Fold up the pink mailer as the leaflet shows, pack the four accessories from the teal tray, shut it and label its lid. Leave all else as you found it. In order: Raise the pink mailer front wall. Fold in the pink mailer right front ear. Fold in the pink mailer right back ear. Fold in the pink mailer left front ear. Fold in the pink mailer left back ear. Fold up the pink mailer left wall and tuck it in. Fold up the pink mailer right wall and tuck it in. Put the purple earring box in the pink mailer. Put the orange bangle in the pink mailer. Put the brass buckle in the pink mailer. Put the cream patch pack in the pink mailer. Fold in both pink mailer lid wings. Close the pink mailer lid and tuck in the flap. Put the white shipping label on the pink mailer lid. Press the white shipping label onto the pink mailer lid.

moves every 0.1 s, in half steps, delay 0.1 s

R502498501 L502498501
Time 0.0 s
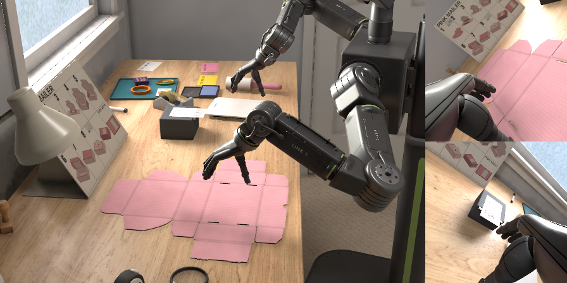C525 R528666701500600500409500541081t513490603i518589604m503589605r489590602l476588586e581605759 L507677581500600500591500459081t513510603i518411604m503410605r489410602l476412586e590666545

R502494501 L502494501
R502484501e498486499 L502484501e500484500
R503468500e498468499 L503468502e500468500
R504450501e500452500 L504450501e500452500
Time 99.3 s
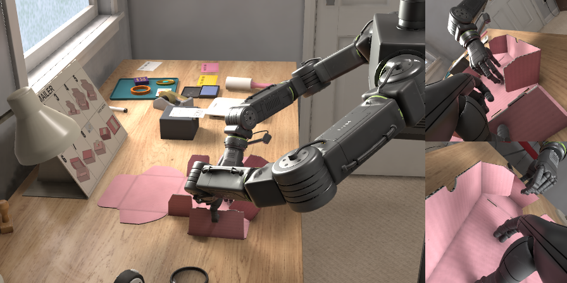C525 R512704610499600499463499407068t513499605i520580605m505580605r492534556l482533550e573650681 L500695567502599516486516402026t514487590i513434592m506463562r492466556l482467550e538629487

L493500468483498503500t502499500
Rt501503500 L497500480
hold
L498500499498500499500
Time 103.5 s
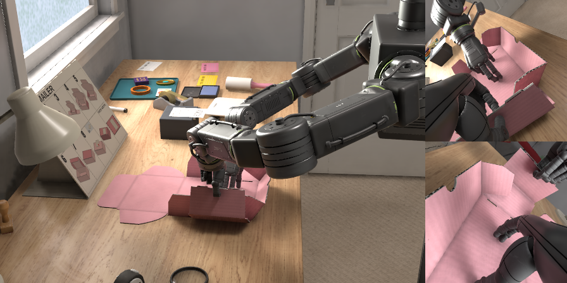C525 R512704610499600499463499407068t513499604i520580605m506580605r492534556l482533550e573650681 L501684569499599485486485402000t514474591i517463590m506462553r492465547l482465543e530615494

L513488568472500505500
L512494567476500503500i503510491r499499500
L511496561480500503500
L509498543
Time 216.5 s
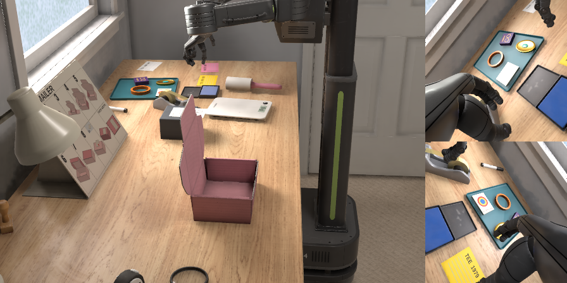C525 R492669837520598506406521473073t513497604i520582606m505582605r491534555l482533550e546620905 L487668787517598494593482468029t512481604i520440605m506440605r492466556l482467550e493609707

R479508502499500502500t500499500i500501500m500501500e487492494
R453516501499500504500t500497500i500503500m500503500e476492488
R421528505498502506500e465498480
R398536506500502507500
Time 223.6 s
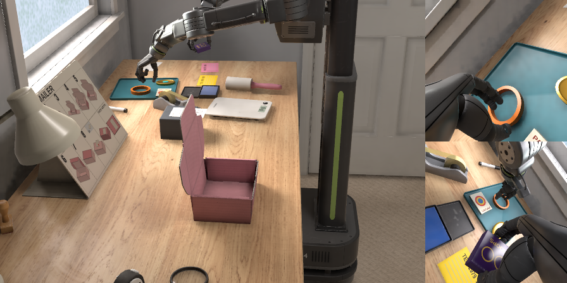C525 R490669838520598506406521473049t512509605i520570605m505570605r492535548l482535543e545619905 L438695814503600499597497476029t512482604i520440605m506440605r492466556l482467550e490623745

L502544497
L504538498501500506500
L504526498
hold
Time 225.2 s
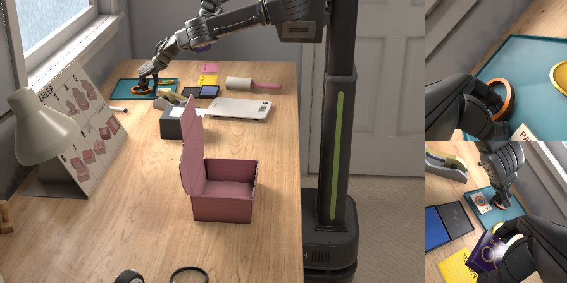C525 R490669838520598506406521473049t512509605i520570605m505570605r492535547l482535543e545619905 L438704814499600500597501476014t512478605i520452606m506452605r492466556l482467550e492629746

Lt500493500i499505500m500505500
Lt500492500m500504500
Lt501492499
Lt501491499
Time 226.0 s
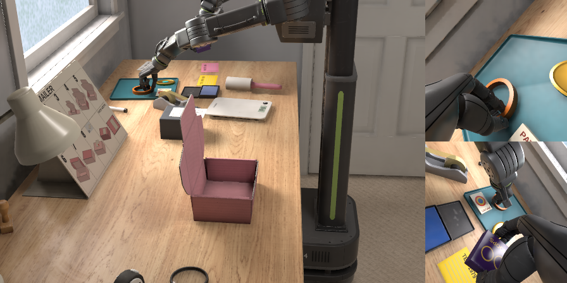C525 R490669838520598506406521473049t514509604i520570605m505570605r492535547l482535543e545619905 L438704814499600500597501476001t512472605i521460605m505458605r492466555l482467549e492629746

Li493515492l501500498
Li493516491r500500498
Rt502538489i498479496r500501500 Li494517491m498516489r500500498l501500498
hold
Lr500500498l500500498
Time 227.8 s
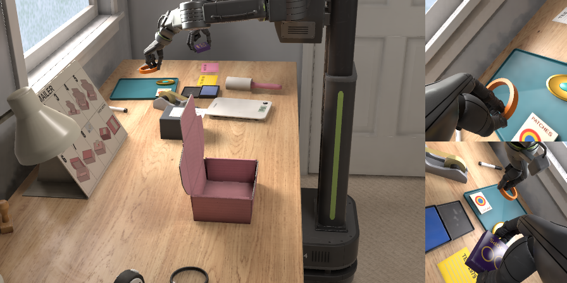C525 R490669838520598506406521473049t513509604i520570605m505570605r492536547l482535543e545619905 L448679810509600497595491471000t511471604i520459605m505458605r492465547l482465543e488612734

L624464455495516487500e505472437
L624466455496516488500e506476443
L623466457495518489500e508458454
L623466457494518488500e508450464
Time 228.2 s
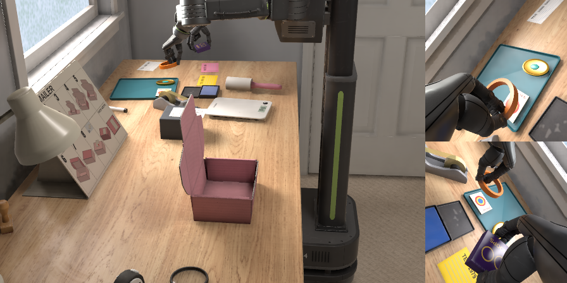C525 R490669838520598506406521473049t513509604i520570605m505570605r492536547l482535543e545619905 L468673803514599494592485463000t511471604i520459605m505458605r492465547l482465543e489607723

L619468459494516488500e508440474
L604474463495514489500e510442482
L581480469497510490500e509454487
L551486480
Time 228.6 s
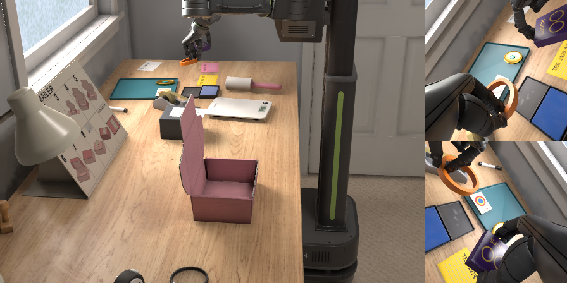C525 R490669838520598506406521473049t513509604i520570605m505570605r492536547l482535543e545619905 L485668797518598490587480456000t511471604i520459605m505458605r492465547l482465543e490598718

L527492490
hold
hold
Rt502538489m500482496
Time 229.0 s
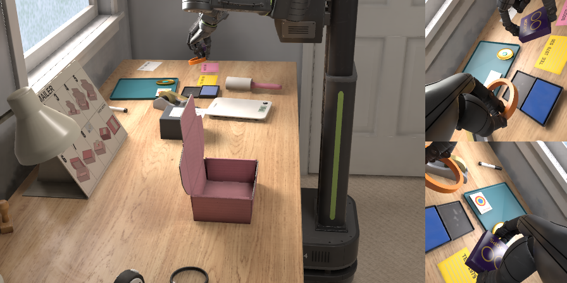C525 R490669838520598506406521473049t513509604i520570605m505570605r492536547l482535543e545619905 L494666794521597489585476453000t511471604i520459605m505458605r492465547l482465543e491594717

hold
Lt508465481i494519490m498518488r500499499 B500501500
B498505500
B496510500
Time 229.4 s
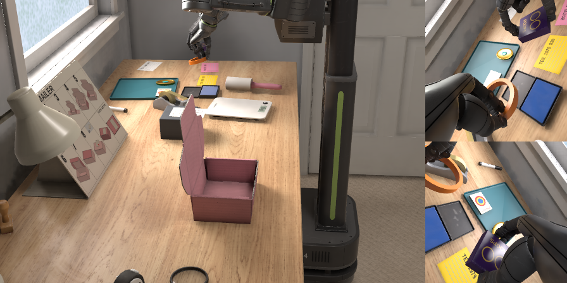C525 R490669838520598506406521473049t512509604i520570605m506571605r492536547l482535543e545619905 L494666794521597489585476453000t511471604i520459605m505458605r492464547l482465543e491594717

B495516500
B493521500
B491526500
B489531499
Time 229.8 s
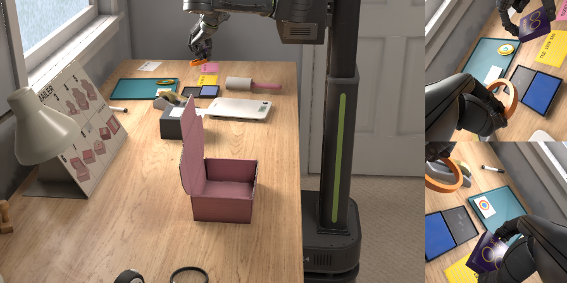C525 R491669833520598506406521473049t511509604i520570605m506571605r492536547l482535543e546619898 L495666789521597488585476453000t511471604i519459605m505458605r492464547l482465543e492594710

B488536499
B486541500
B484545500
B483549499
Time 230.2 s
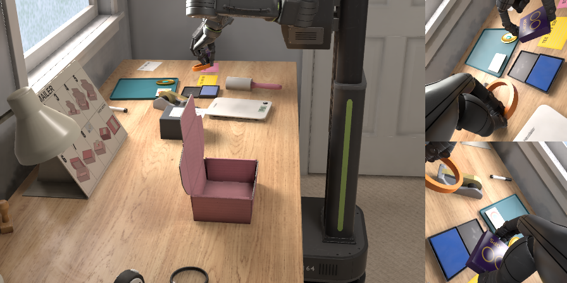C525 R494669816520598506406521474049t511509604i520570605m506571605r492536547l482535543e549619882 L498666772521597488585476453000t511471604i519459605m505458605r492464547l482465543e495594694

B482553499
B481556500
B479559500
Rt505538489m499481495 B478562499
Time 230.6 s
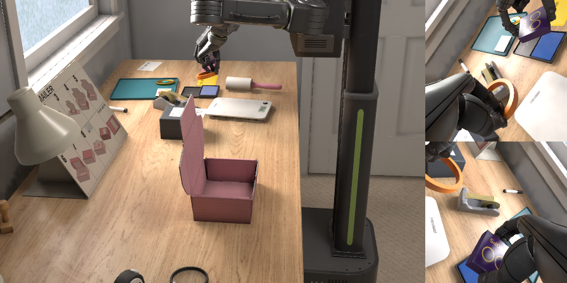C525 R499669792520598506406521474049t511509604i520570605m506571605r492536547l482535543e553619859 L502666748521597488585476453000t511471604i519460605m505458605r492464547l482465543e499594671

B478564499
B477566499
B477568499
B476569499
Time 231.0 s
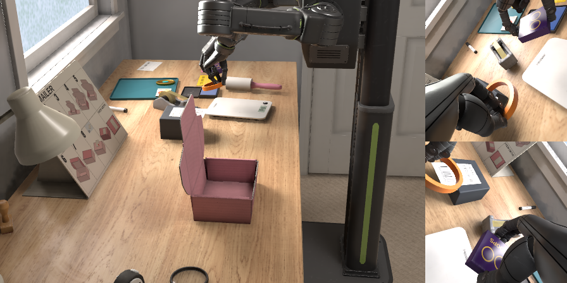C525 R503669767520598506406521474049t513509604i520570605m505570605r492536547l482535543e559619830 L506666723521597488585476453000t511471604i519460605m505458605r492464547l482465543e504594642

B476570500
B476570500
B476570499
B476569499
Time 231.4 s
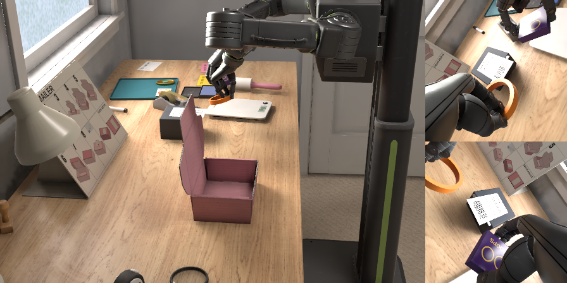C525 R509669735520598506406521474049t513509604i520570605m505570605r492536547l482535543e564619798 L512666692521597488585476453000t511471604i519460605m505458605r492464547l482465543e509594610

B476568499
B477567500
B478565500
B478563499
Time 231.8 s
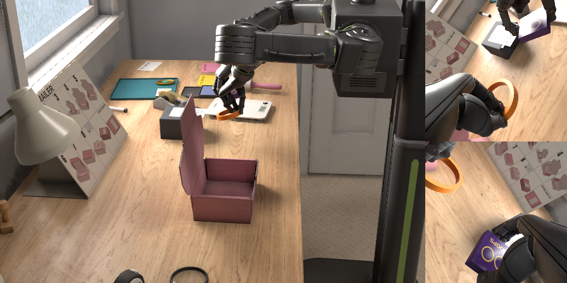C525 R515669700520598506406521474049t513509604i520570605m505570605r492536547l482535543e570619767 L518666657521597488585476452000t511471604i519460605m505458605r492464547l482465543e514594580

B479560499
B480557499
B482554500
Lt509465481m498518487 B483550500
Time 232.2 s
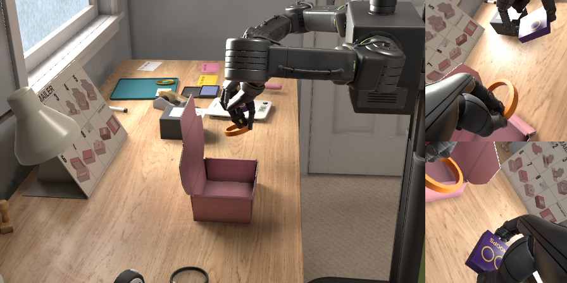C525 R520669673520598506406521475049t513509604i520570605m505570605r492536547l482535543e575619740 L522666629521597488585476452000t511471604i519460605m505458605r492464547l482465543e519594552

B484546499
B485542499
B487538500
B489533500
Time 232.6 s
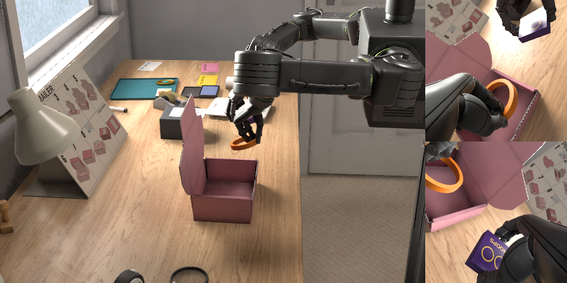C525 R523669652520598506406521475049t513509604i520570605m505570605r492536547l482535543e579619719 L526666608521597488584476452000t512471605i519459605m505459605r492464547l482465543e522594531

B491527500
B492522500
B494517500
B496512499
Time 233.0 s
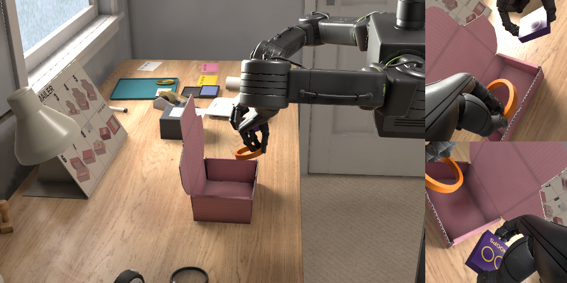C525 R525669639520598506406521475049t513509604i520570605m505570605r492536547l482535543e581619706 L528666595521597489584476452000t512471605i519459605m505459605r492464547l482465543e524594518

B498507500
hold
hold
hold
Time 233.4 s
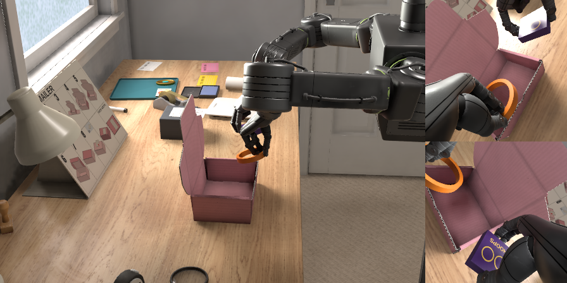C525 R526669635520598506406521475049t513509604i520570605m505570605r492536547l482535543e581619702 L529666591521597488584476452000t512471605i519459605m505459605r492464547l482465543e525594514

hold
hold
L483514496502492504500
L462532495505484511500
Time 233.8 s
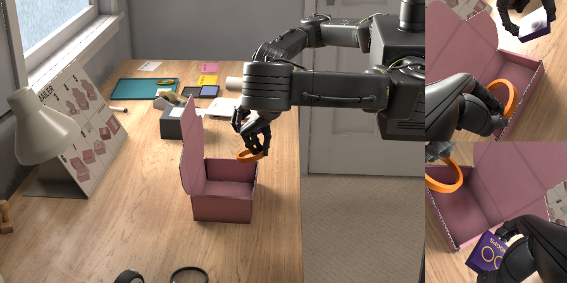C525 R526669635520598506406521475049t513509604i520570605m505570605r492536547l482535543e581619702 L529666592521597488584476452000t512471605i519459605m505459605r492464547l482465543e525594514

L437554492507474517500
L423568492509468521500
L428576491509470521500
Re498502499 L444582492508476520500e496558512
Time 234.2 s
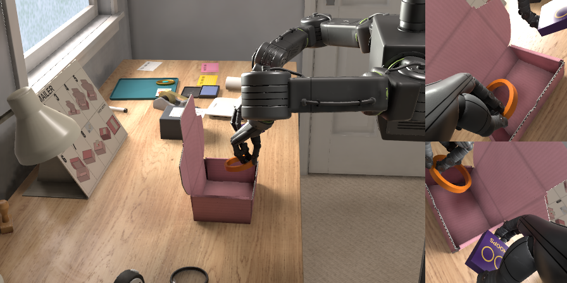C525 R526669635520598506406521475049t513509604i520570605m505570605r492536547l482535543e581619702 L520673591515599494591484462000t512471605i519459605m505459605r492464547l482465543e524600514

L467584494505486518500
L485584497504494515500
L497584498505498513500
L502580497504500512500
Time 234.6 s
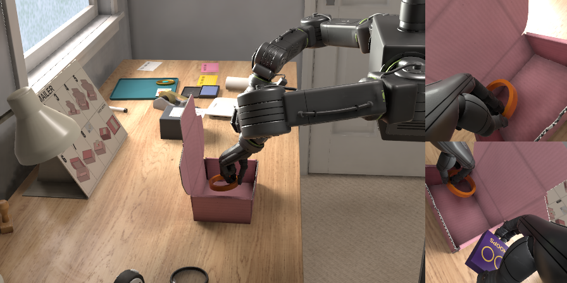C525 R526669635520598506406521475049t513509604i520570605m505570605r492536547l482535543e581619702 L512687591506600498596494471000t512471605i519459605m505459605r492464547l482465543e524610516

L504568498503500510500t506465481i494519489e504548512
L504554498
L503542500
L504536498
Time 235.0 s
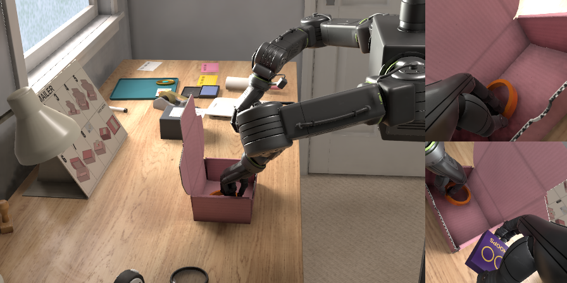C525 R526669635520598506406521475049t513509604i520570605m505570605r492536547l482535543e581619702 L512699591500600500596499472000t512471605i520459605m505459605r492464547l482465543e524618518

L503522500
hold
L501502498
L501500498
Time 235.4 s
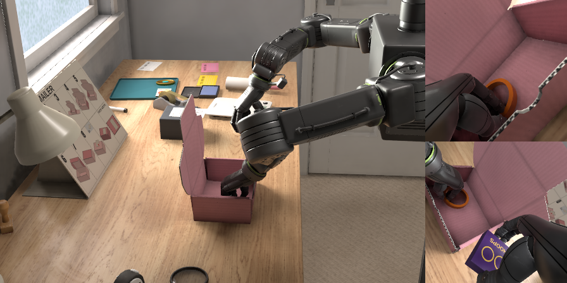C525 R526669635520598506406521475049t513509604i520570605m505570605r492536547l482535543e581619702 L512704591500600500596500472000t512471605i520459605m505459605r492464547l482465543e525622519

hold
hold
Lt503481493i497510496m499509495
Lt500499500i500501500m500501500
Lt500501500i500499500m500499500
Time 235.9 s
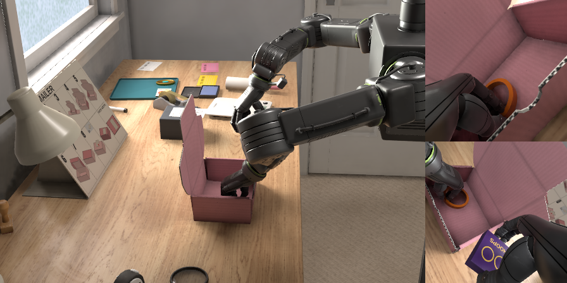C525 R526669635520598506406521475049t513509604i520570605m505570605r492536547l482535543e581619702 L512704591500600500596500472000t512472605i521460605m505459605r492464547l482465543e525622519

Lt500500499i500497501m500498500
Rt502538489m500482496 Lt500501499i499497500m500498499
Lt500501499i500496500m500498499
Lt501506500i500491499m500489500r500501503l500500501
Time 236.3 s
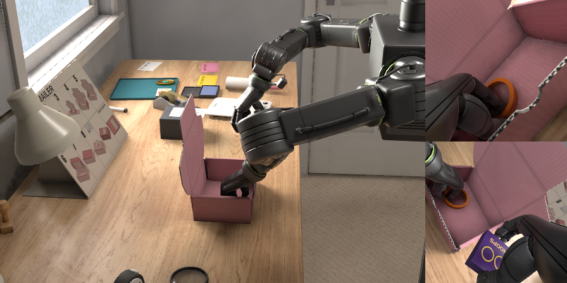C525 R526669635520598506406521475049t513509604i520570605m505570605r492536547l482535543e581619702 L512704591500600500596500472005t512474605i521457606m505456605r492464547l482465543e525622519

Lt501505500i500489500l500502504
Lt501502500r500502506
Lt500498500l500501502
Lr500500503l500500501
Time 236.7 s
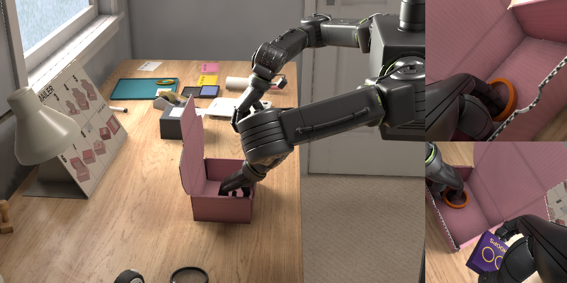C525 R526669635520598506406521475049t511509604i520570605m506571605r492536547l482535543e581619702 L512704591500600500596500472020t513479604i520447605m505446605r492465550l482467546e525622519

Rt505538489m499481496 Lt500498500r500500502l501500501
L501486498
L501466498r500500502l500500501
L501436498l500500501e494456491
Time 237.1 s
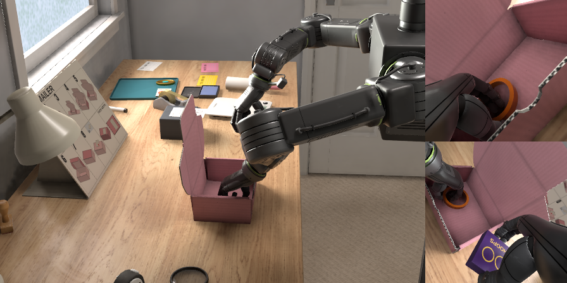C525 R526669635520598506406521475049t512509604i520570605m505571605r492536547l482535543e581619702 L512704591500600500596500472018t513476604i520446605m505445605r492466554l482467548e525622519

L501408498l500500502e494438488
L503390492e496426478
L505384482498502496500e501418464
L508394457497506490500
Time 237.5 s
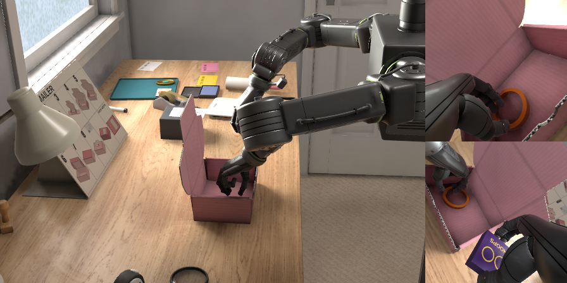C525 R526669635520598506406521475049t512509604i520570605m505570606r492536547l482535543e581619702 L512691590500600500596500472018t513476604i520446605m505445605r492466555l482467549e524613516

L513414426494510484500
R495504489500502503500 L516434404492512480500
R484510471499506504500e470498484 L518446391492514477500
R468522451500512507500e445502466 L518456398492514477500
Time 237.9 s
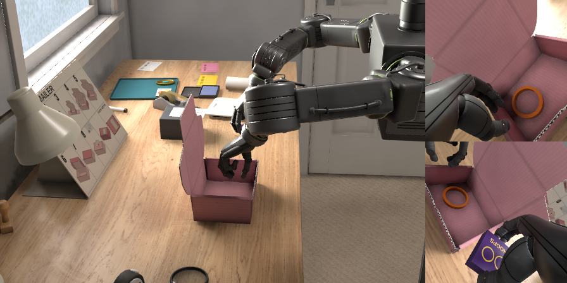C525 R526669635520598505405521475049t512509604i520570605m505570606r492536547l482535543e581619702 L513676581507600498594493468018t513476604i520446605m505445605r492466555l482467550e527601504

R452532429498518510500e424500449 L517464414492512480500
R441542417498522513500e413514432 L511476439494508484500
R437548412497526515500e412514423 L507486466
R445556422498522516500e425520425 L503494485498502496500
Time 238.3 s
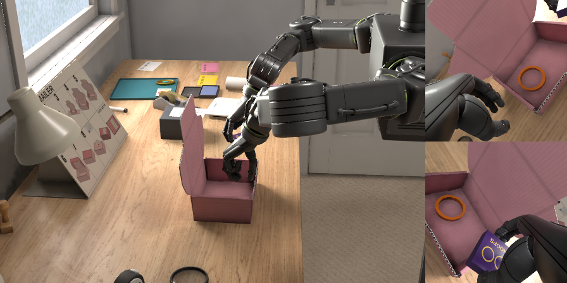C525 R518674625516599503403516483049t512509604i520570605m505570606r492536547l482535543e570620695 L516669566517598493590481462018t513476604i520446605m505445605r492466555l482467550e536595489

R459562440497516518500e449528440
R478568462498510516500
R491574481497504515500
R500578493498502513500
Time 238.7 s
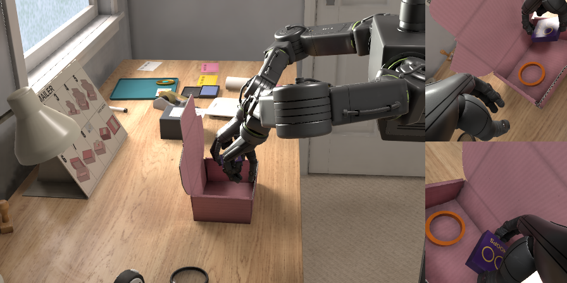C525 R510684614508600501401508494049t512509604i520570605m505570606r492536547l482535543e560624684 L516669564519598492590479461018t513476604i520446605m505445605r492466555l482467550e537595487

R504578498499500512500
R504568501499500509500
R504554501
R503542500499500504500t505538488
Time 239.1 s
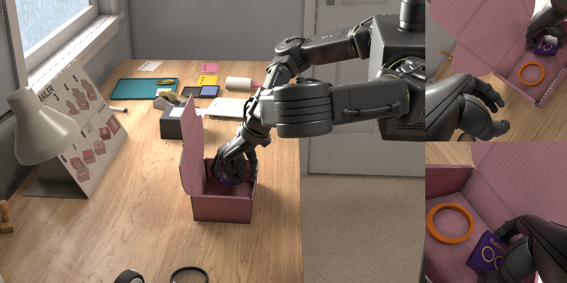C525 R510697613502600500400502494049t512509604i520570605m505570606r492536547l482535543e562632682 L516669564519598492590479461018t513476604i520446605m505445605r492466555l482467550e537595487

R503536500
R503528500
hold
hold
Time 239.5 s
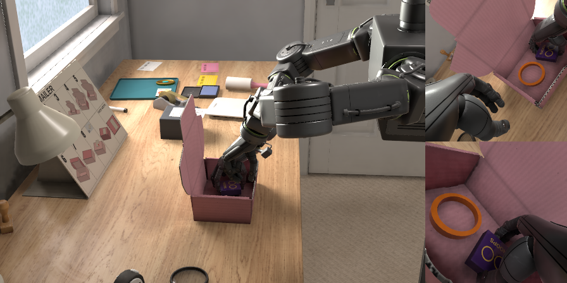C525 R510703613500600500400500494049t514509604i520570605m505570606r492536547l482535543e563636681 L516669564519598492590479461018t513476604i520446605m505445605r492466555l482467550e537595487

hold
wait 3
R500498503
hold
hold
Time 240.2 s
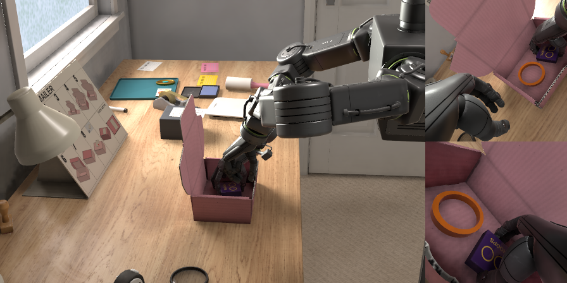C525 R510704613500600500400500494049t514509604i520570605m505570606r492536547l482535543e563637681 L516669564519598492590479461018t513476604i520446605m505445605r492466555l482467550e537595487

hold
Rt502529494i498484498m500486497 Lt500503500i500496500m500497500
Rt500510499i499494500m500495499 Lt500509500i500491500m500491500
Rt500499500i500501500m500501500 Lt500514500i500486500m500486500
Rt500499500 Lt500517500i500484500m500483500
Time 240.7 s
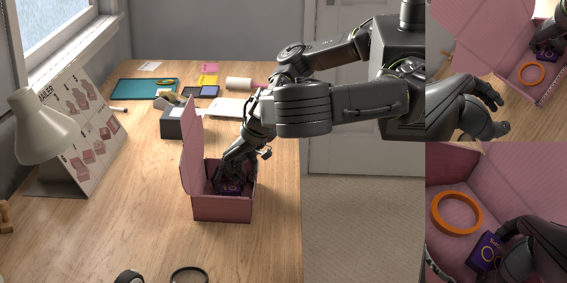C525 R509704614500600500400500494050t514508604i520570605m505570606r492536547l482535543e563637681 L516669564519598492590479461025t513480604i520442605m505442605r492466555l482467550e537595487

Rt500499500i500502500m500502500 Lt500517500i500484500m500483500
Rt500499500i500502500m500502500 Lm500489500
Rt500496500i500505500m500505500r500499501l500500501
Rt500492500i500509500m500509500l500499503
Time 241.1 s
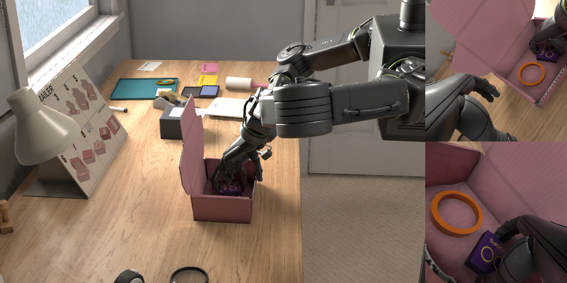C525 R509704614500600500400500494055t513505604i520572605m505573606r492536547l482535543e563636681 L516669564519598492590479461061t512497605i520424606m505423605r492466555l482467550e537595487

Rt500494500i500507500m500506500r500498505l500499502
Rt499498500i500502500m500502500r500499503l501499504
Ri500498500m500499500r500498503l500500503
Rt499502500r500500504
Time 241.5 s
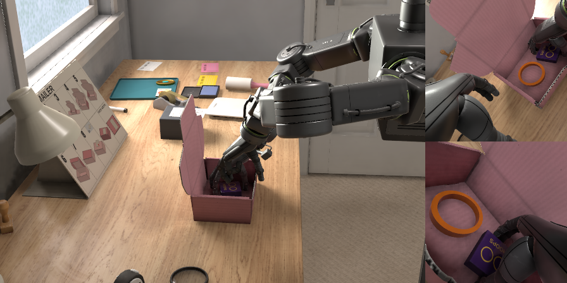C525 R509704614500600500400500494070t513498604i520581606m505580606r492534551l482534546e563636681 L516669564519598492590479461068t512501604i520421605m505421605r492466555l482467550e537595487

R502496501t500501500r500500504l500500501
R502478501t500501500l501499502
R502452501
R502422501
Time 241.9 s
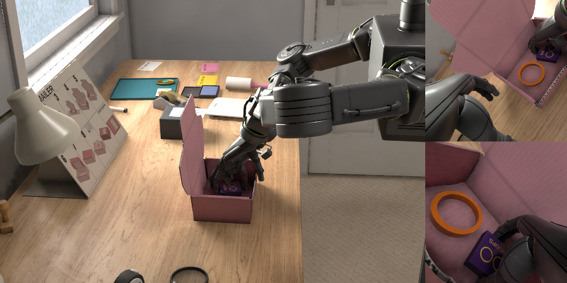C525 R509704614500600500400500494067t513500604i520579605m505579606r492534555l482534548e563636681 L516669564519598492590479461068t512501604i520421605m505421605r492466555l482467550e537595487

R503398502
R509386509500498497500
R517384522500494493500e505430535
R535402544502488487500
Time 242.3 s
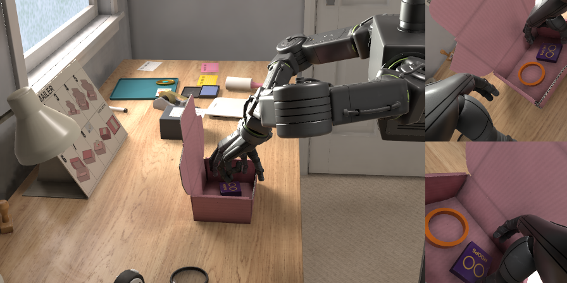C525 R509691614500600500400500494067t513500604i520579605m505579606r492534555l482533550e563630684 L516669564519598492590479461068t512501604i520421605m505421605r492466555l482467550e537595487

R552424568504480481500
R563442584504476476500
R567452586504476473500
R557460575504478476500
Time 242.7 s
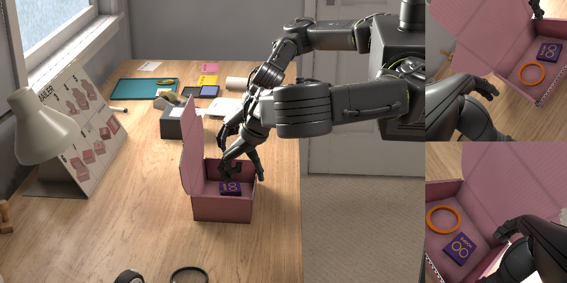C525 R515676622507600502401507487067t513500604i520579606m505579606r492534555l482533550e569619694 L516669564519598492590479461068t512501604i520421605m505421605r492466555l482467550e537595487

R546468559503482482500 L503498502
R529480535501490488500 L509498519500502500500
L518496540498504499500e475490539
R507496505501498496500 L530494568500508497500e462486568
